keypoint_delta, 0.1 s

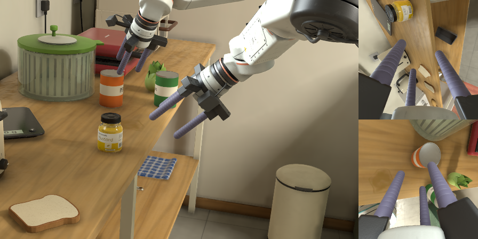R -119 429 1683, -33 87 36, -58 -49 65, 59. L 5 433 1252, -69 71 17, 68 71 -17, 74. Camera 573, 3 33 94, 100 -8 0

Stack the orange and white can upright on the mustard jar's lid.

R502502508495498506497494504 L500500499500500501499500501
